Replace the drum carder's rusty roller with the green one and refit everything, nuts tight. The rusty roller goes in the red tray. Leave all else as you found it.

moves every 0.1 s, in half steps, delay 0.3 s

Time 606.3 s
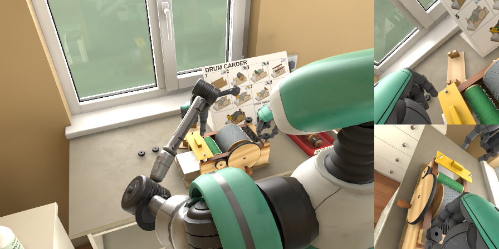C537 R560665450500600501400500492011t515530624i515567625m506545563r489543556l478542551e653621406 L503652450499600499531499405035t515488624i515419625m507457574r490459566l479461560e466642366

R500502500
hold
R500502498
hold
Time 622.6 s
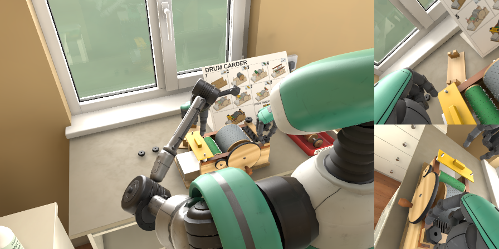C537 R560667450500600501400500492004t498534624i531562625m506545570r490542563l478541556e653622406 L503652450499600499531499405035t515488624i515419625m507457574r490459566l479461560e466642366

Rt509506499i495495498
Rt510506499i494495498
Rt511506498i493495498
Rt512507498i493495498
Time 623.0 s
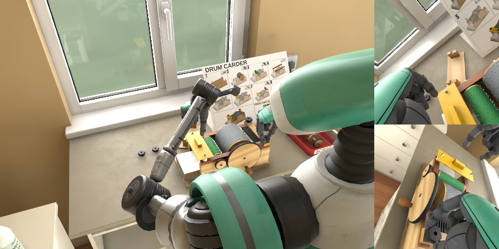C537 R560667450500600501400500492003t501534624i528560625m506545570r490542563l478541556e653622406 L503652450499600499531499405035t515488624i515419625m507457574r490459566l479461560e466642366

Rt513508497i494494497
Rt512510497i495492497
Rt509511497
Rt504500500i497501500
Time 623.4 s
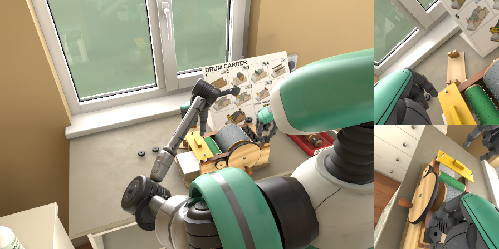C537 R560667449500600501400500492010t508530624i521565625m506545570r490542563l478541556e653622406 L502652450499600499531499405035t515488624i515419625m507457574r490459566l479461560e466642366

Rt502497499i498503500
Rt502496499i499505500
Rt498497500i502503500
Rt490499500i508501500
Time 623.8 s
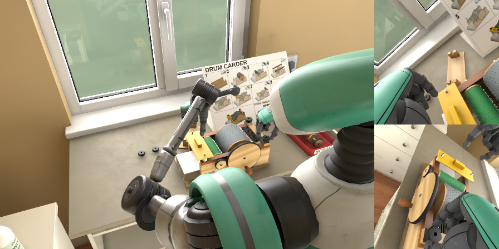C537 R560667449500600501400500492013t516528624i515568625m506545570r490542563l478541556e653622406 L502652450499600499531499405035t515488624i515419625m507457574r490459566l479461560e466642366

Rt484504500i514496500
Rt484508500i514493500
Rt491509500i508492500
Rt500510500i500491499
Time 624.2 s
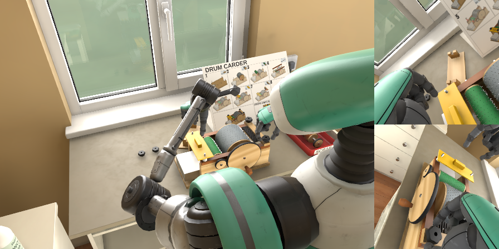C537 R560667450500600501400500492017t510526624i521571625m506545570r490542563l478541556e653622406 L503652450499600499531499405035t515488624i515419625m507457574r490459566l479461560e466642366

Rt507510499i495490498
Rt509510499i495490498
Rt509506499i496494498
Rt510506499i496495498
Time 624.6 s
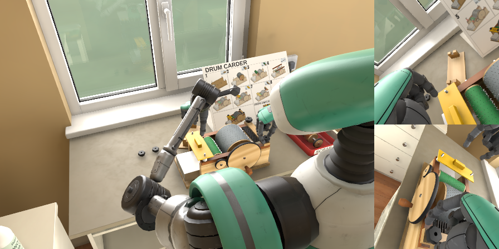C537 R560667450500600501400500492003t499535624i530560625m506545570r490542563l478541556e653622406 L503652450499600499531499405035t515488624i515419625m507457574r490459566l479461560e466642366

Rt510506499i495495498
Rt510506499i494495498
Rt511507498i493495497
Rt512508497i494494497
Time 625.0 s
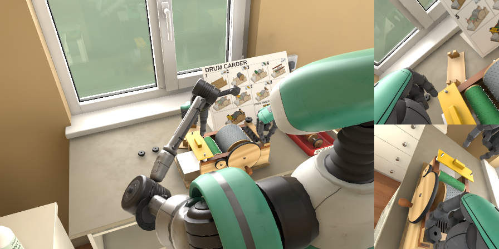C537 R560667450500600501400500492004t502534624i528561625m506545570r490542563l478541556e653622406 L503652450499600499531499405035t515488624i515419625m507457574r490459566l479461560e466642366

Rt512509497i495493497
Rt511510497i496492497
Ri497491497
Rt503499500i498502500
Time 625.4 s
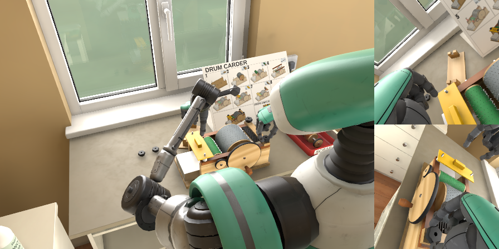C537 R560667450500600501400500492010t508530624i521565625m506545570r490542563l478541556e653622406 L502652450499600499531499405035t515488624i515419625m507457574r490459566l479461560e466642366

Rt501496500i499505500
Rt499496500i501504500
Rt494498500i506502500
Rt488502500i512497500
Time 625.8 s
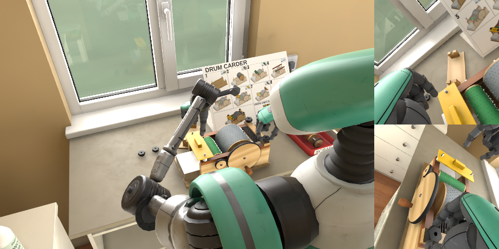C537 R560667450500600501400500492013t515528624i516568625m506545570r490542563l478541556e653622406 L503652450499600499531499405035t515488624i515419625m507457574r490459566l479461560e466642366

Rt485507500i514493500
Rt489508500i509492500
Rt497509499i502492499
Rt505510499i496491498
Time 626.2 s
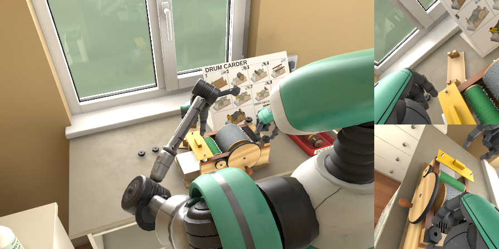C537 R560667450500600501400500492013t503528625i528568625m506545570r490542563l478541556e653622406 L503652450499600499531499405035t515488624i515419625m507457574r490459566l479461560e466642366

Rt508511499i494490498
Rt510507500i496494499
hold
Ri497495498
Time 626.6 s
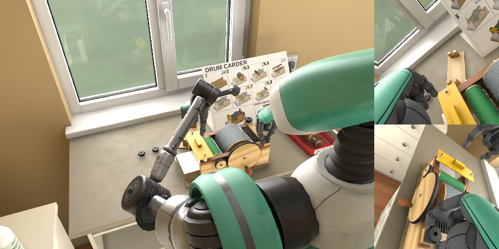C537 R560667450500600501400500492002t500535624i529560624m506545570r490542563l478541556e653622406 L503652450499600499530499405035t515488624i515419625m507457574r490459566l479461560e466642366

Rt508507499
Rt508507499i496495498
Rt508507499
Rt508507499
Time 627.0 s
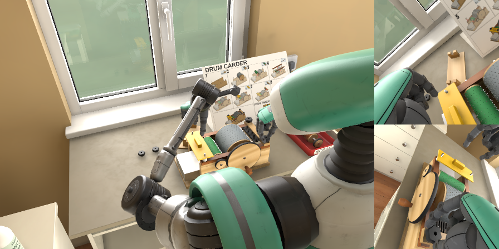C537 R560667450500600501400500492003t501534625i528560625m506545570r490542563l478541556e653622406 L503652450499600499531499405035t515488624i515419625m507457574r490459566l479461560e466642366

Rt509508499i497494498
hold
Rt501500499i500502500
Rt498498499i502504500
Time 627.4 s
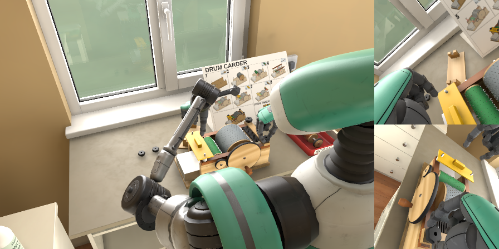C537 R560667450500600501400500492005t503533625i526561625m506545570r490542563l478541556e653622406 L503652450499600499531499405035t515488624i515419625m507457574r490459566l479461560e466642366

Rt498498499i503504500
Rt497499500i503502500
Rt497501500i504500500
Rt496503500i503498500
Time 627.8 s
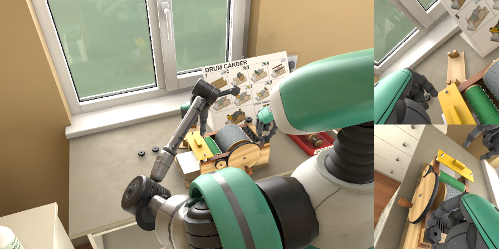C537 R560667450500600501400500492010t502530624i528566625m506545570r490542563l478541556e653622406 L503652450499600499531499405035t515488624i515419625m507457574r490459566l479461560e466642366

Ri503497500
Rt500505500i500496499
Rt505507500i497493499
Rt508510499i494491498
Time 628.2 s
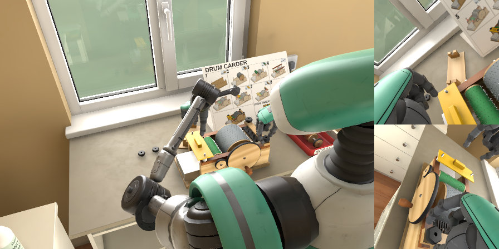C537 R560667449500600501400500492008t498532624i531565625m506545570r490542563l478541556e653622406 L503652450499600499531499405035t515488624i515419625m507457574r490459566l479461560e466642366

Rt510507500
hold
hold
hold
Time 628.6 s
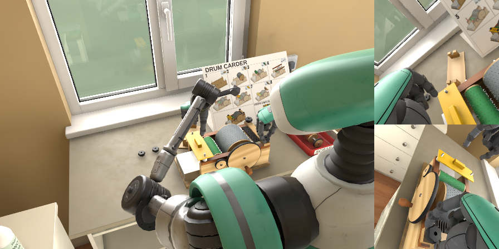C537 R560667450500600501400500492001t500535624i529559624m506545570r490542563l478541556e653622406 L503652450499600499530499405035t515488624i515419625m507457574r490459566l479461560e466642366

Ri497495498
hold
hold
hold
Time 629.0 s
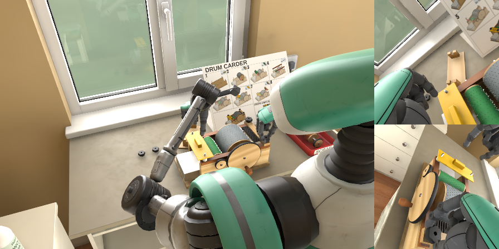C537 R560667450500600501400500492003t501534625i529560625m506545570r490542563l478541556e653622406 L503652450499600499531499405035t515488624i515419625m507457574r490459566l479461560e466642366

Rt508507499
Rt506509498i497493498
Rt503506499i499496499
Rt498501500i502502500
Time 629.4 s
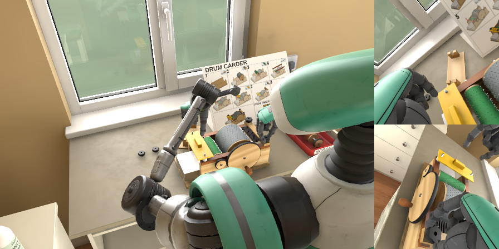C537 R560667450500600501400500492003t501534625i528560624m506545570r490542563l478541556e653622406 L503652450499600499531499405035t515488624i515419625m507457574r490459566l479461560e466642366

Rt497498500i504504500
Rt500497500i502506500
Rt506494499i496507500
Rt512493500i489507501
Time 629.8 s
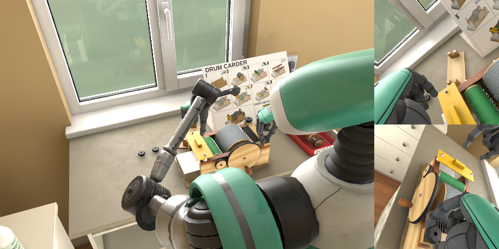C537 R560667450500600501400500492005t499533624i530562625m506545570r490542563l478541556e653622406 L503652450499600499531499405035t515488624i515419625m507457574r490459566l479461560e466642366

Rt514494500i486505500
Rt498501500i501499500
Rt502499500i498499500m500499503r500500501l500499501
Rt504498500i496500500m500499504r500500502l500500502
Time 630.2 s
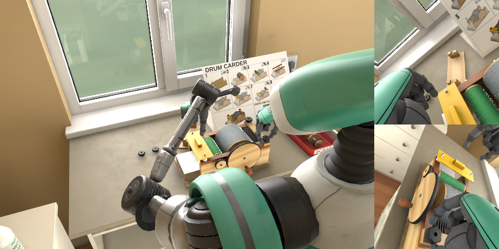C537 R560667450500600501400500492016t510526624i520570625m506545570r490542563l478541556e653622406 L502652450499600499531499405035t515488624i515419625m507457574r490459566l479461560e466642366

Rt507500500i492504500r500499503l501498503
Rt504506500i496499500
Rt501505500i499497500m500500501
Rt501505500i500496500
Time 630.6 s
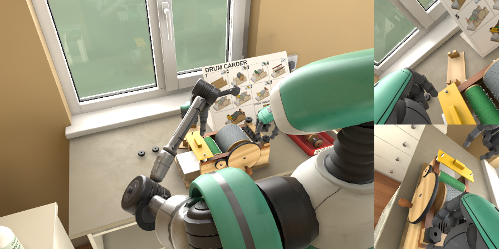C537 R560667450500600501400500492017t514525624i516571625m506544574r490541564l478540558e653622406 L503652450499600499531499405035t515488624i515419625m507457574r490459566l479461560e466642366

Rt500499500i500496500
Rt500501500i500499500
Rt501506498i501495499m500500499r500500499l500500499
Rt501510497i501492498m500500497r500500497l501500497
hold
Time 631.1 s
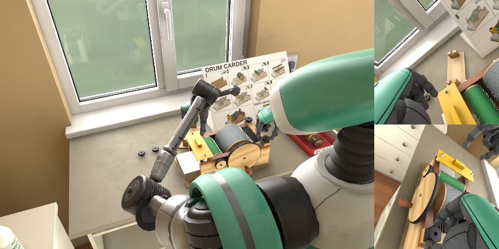C537 R560667450500600501400500492012t515529625i515568625m506544574r490541566l479539559e653622406 L502652450499600499531499405035t515488624i515419625m507457574r490459566l479461560e466642366

Rm500500497r500500497l501501497
Rm500500497r500500497l501500497
Rm500500497l500500498
Rm500500497r500500497l500500498
hold
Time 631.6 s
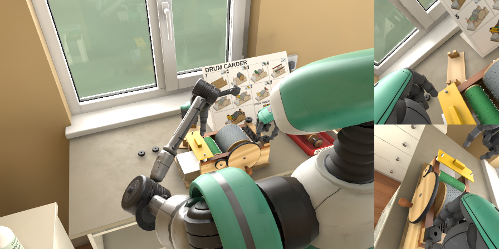C537 R560667450500600501400500492010t515530624i515568625m506544571r490540562l479539556e653622406 L503652450499600499531499405035t515488624i515419625m507457574r490459566l479461560e466642366

Rt501508498m500500497r500501497l500501498
hold
Rm500500497r500501498
Rr500501499l500501499
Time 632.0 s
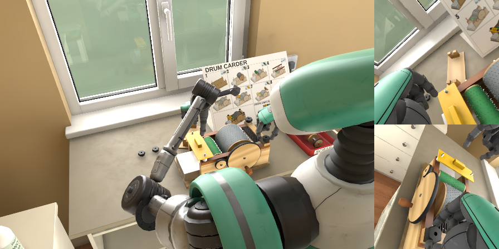C537 R560667450500600501400500492011t515530624i515568625m507544566r490541558l479540553e653622406 L503652450499600499531499405035t515488624i515419625m507457574r490459566l479461560e466642366

hold
Rm500501499r500501499l500501499
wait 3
Rm500500501r500500501l500500501
Rt500498500i500502500m500500502
Rt499495500i500505500m500500503r500499502l500499502
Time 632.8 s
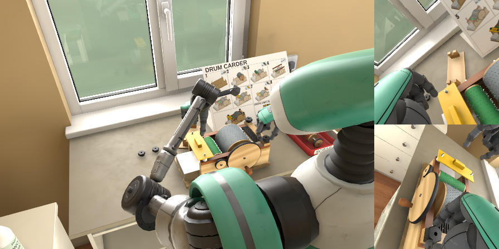C537 R560667450500600501400500492011t515530624i515568625m507545564r490542557l478541551e653622406 L503652450499600499531499405035t515488624i515419625m507457574r490459566l479461560e466642366

Rt495496500i505504500r500499502
Rt489500500i511500500m500500502r500499503l501499502
Rt485506500i514495500m500500502
Rt487508500i512492500l501500502
Rt495509500i505492500m500500502r500500501
Rt503510500i498491499r500500501
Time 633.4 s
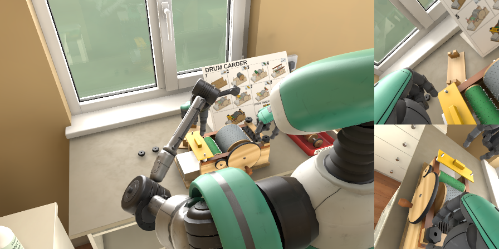C537 R560667450500600501400500492016t507526624i524571625m507545567r490541560l478540554e653622406 L502652450499600499531499405035t515488624i515419625m507457574r490459566l479461560e466642366

Rt508511499i494490498
Rt510508499r500500501
Rt509506499i496495498
Rt510506499i496496498m500500501l500500501
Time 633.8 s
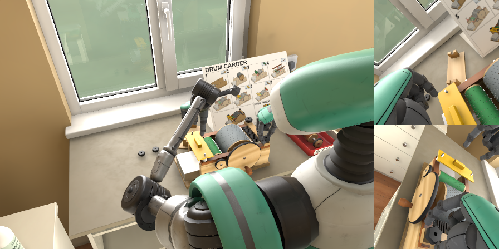C537 R560667450500600501400500492002t499535625i530560625m506545569r491541561l479540555e653622406 L503652450499600499531499405035t515488624i515419625m507457574r490459566l479461560e466642366

Rt510506499i495496498
Rt511507498i494496498
Rt512507498i493496498
Rt512508497i493494498
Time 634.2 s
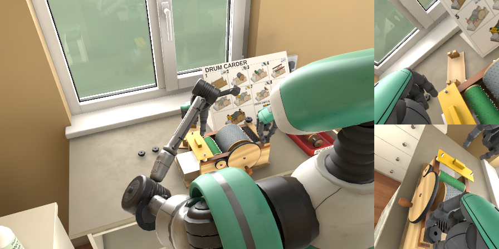C537 R560667450500600501400500492005t503533624i526562625m506545570r491541562l479540556e653622406 L503652450499600499531499405035t515488624i515419625m507457574r490459566l479461560e466642366

Rt512509497i494493498
Ri496492498
Rt505501500i497501500
Rt503498500i498504500
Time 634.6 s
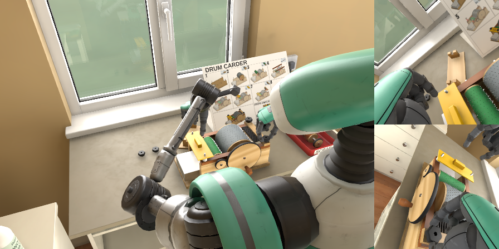C537 R560667450500600501400500492010t510530624i519566625m506545570r491541562l479540556e653622406 L502652450499600499531499405035t515488624i515419625m507457574r490459566l479461560e466642366

Rt502496500i499505500
Rt499497499i502504499r500500501
Rt491499500i508501500
Rt485504500i514496500
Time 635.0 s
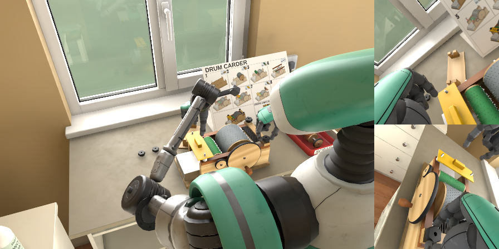C537 R560667450500600501400500492014t516528625i514569625m507545570r491541562l479540556e653622406 L503652450499600499531499405035t515488624i515419625m507457574r490459566l479461560e466642366

Rt484508500i515493500
Rt490509500i509492500
Rt499509499i501492499
Rt506511499i495490498
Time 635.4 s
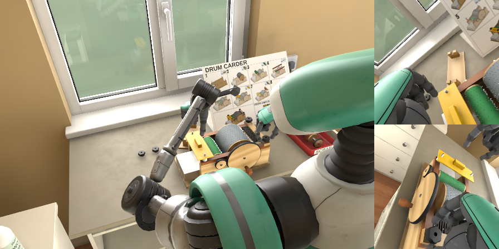C537 R560667450500600501400500492014t504528625i526569625m507545570r491541563l479540556e653622406 L503652450499600499531499405035t515488624i515419625m507457574r490459566l479461560e466642366

Rt509511499i494490498
Rt509507500i496495499
Rt509506499
Rt510506499i496496498
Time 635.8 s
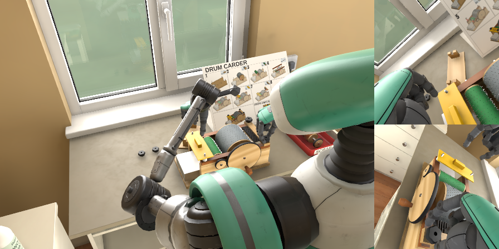C537 R560667450500600501400500492001t499536624i529560624m507545570r491541563l479540556e653622406 L503652450499600499530499405035t515488624i515419625m507457574r490459566l479461560e466642366

Rt511506498i494496498
Rt512507498i493496498
Rt512508497i493495498
Rt512509497i494494498
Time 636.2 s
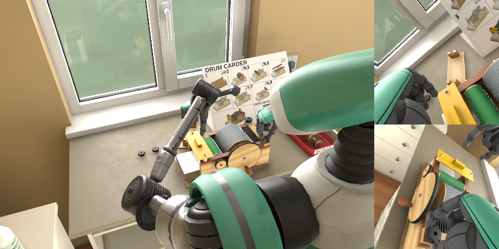C537 R560667450500600501400500492005t503533625i527561625m507545570r491541563l479540556e653622406 L503652450499600499531499405035t515488624i515419625m507457574r490459566l479461560e466642366

Rt511510497i495492498
Ri497492498
Rt504499500i498503500
Rt502496500i499505500
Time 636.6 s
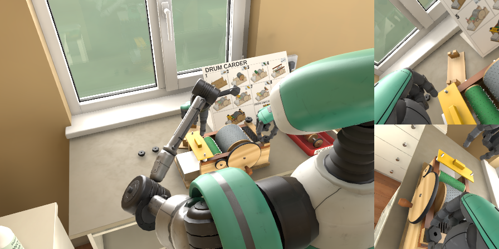C537 R560667450500600501400500492011t512529625i518566625m507545570r491541563l479540556e653622406 L502652450499600499531499405035t515488624i515419625m507457574r490459566l479461560e466642366

Rt500496499
Rt494498499i505503499
Rt487502500i512499500
Rt483507500i516494500
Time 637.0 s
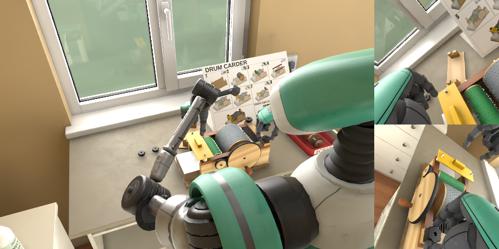C537 R560667450500600501400500492015t516527625i515570625m507545570r491541563l479540556e653622406 L503652450499600499531499405035t515488624i515419625m507457574r490459566l479461560e466642366

Rt487509500i512492500
Rt495509499i504491499
Rt504510499i497491498
Rt508510499i494490498
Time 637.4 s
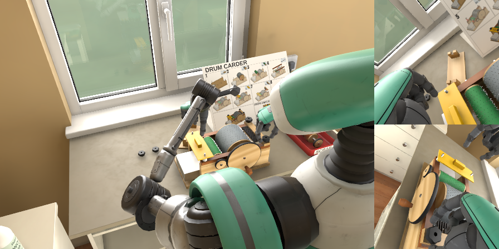C537 R560667450500600501400500492012t501529624i529568625m507545570r491541563l479540556e653622406 L503652450499600499531499405035t515488624i515419625m507457574r490459566l479461560e466642366

Rt510507500i496494499
Ri496495499
Rt510506499i496496498
Rt511506498i495496498
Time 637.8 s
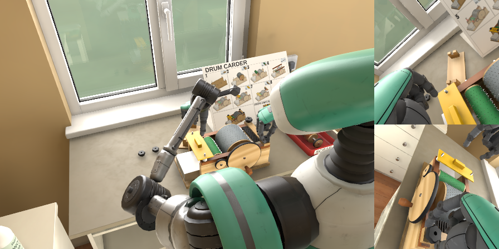C537 R560667450500600501400500492002t500535624i529560625m507545570r491541563l479540556e653622406 L503652450499600499530499405035t515488624i515419625m507457574r490459566l479461560e466642366

Rt512507498i494496498
Rt512507498i493496498
Rt512509497i493494498
Rt511510497i494493498
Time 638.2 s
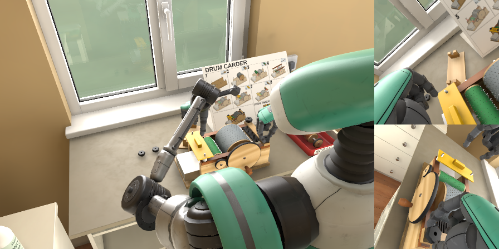C537 R560667450500600501400500492006t504532624i526562625m507545570r491541563l479540556e653622406 L503652450499600499531499405035t515488624i515419625m507457574r490459566l479461560e466642366

Rt509511497i496492498
Rt505500500i497502500
Rt503497500i498504500
Rt502496499i499505500
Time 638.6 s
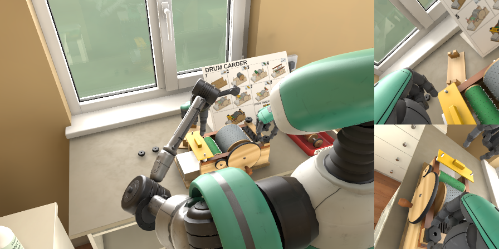C537 R560667450500600501400500492011t513530624i516566625m507545570r491541563l479540556e653622406 L502652450499600499531499405035t515488624i515419625m507457574r490459566l479461560e466642366

Rt497497500i503504500
Rt490500500i510500500
Rt484505500i515495500
Rt484508500i514492500
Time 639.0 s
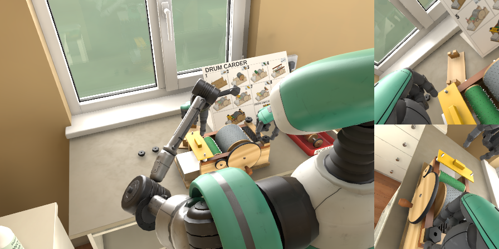C537 R560667449500600501400500492016t516526624i514571625m507545570r491541563l479540556e653622406 L503652450499600499531499405035t515488624i515419625m507457574r490459566l479461560e466642366

Rt492509499i507492499
Rt501510499i499491499
Rt508511499i495490498
Rt509510499i495491498
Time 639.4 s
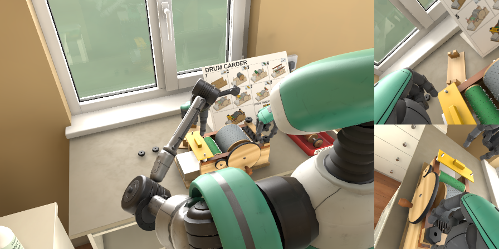C537 R560667450500600501400500492009t498531625i531566626m507545570r491541563l479540556e653622406 L503652450499600499531499405035t515488624i515419625m507457574r490459566l479461560e466642366

Rt509507500i496495499
Rt510506499i496496498
Rt510506499i495496498
Rt511506498i494496498
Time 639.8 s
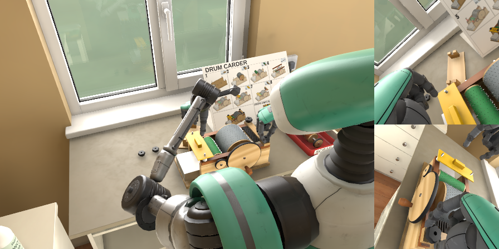C537 R560667450500600501400500492001t500536624i529560625m507545570r491541563l479540556e653622406 L503652450499600499530499405035t515488624i515419625m507457574r490459566l479461560e466642366

Rt512507498i493496498
Rt513508497i493495497
Rt512509497i494493498
Rt510510497i496492498
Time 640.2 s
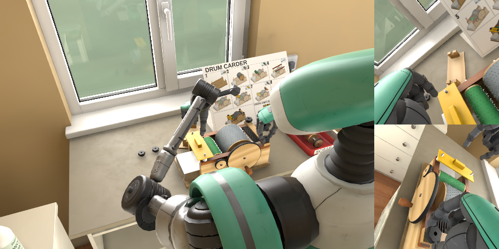C537 R560667450500600501400500492007t504532624i524563625m507545570r491541563l479540556e653622406 L503652450499600499531499405035t515488624i515419625m507457574r490459566l479461560e466642366

hold
Rt503498500i498503500
Rt502496500i498505500
Rt500496500i500505500
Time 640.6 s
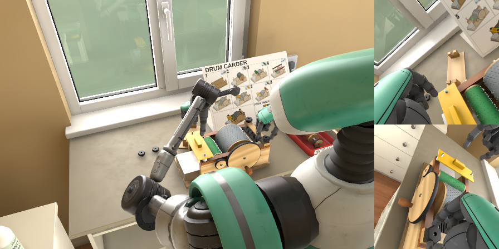C537 R560667450500600501400500492011t514530624i516567625m507545570r491541563l479540556e653622406 L502652450499600499531499405035t515488624i515419625m507457574r490459566l479461560e466642366

Rt493498500i507502500
Rt486503500i514497500
Rt483507500i515493500
Rt488509499i510492499
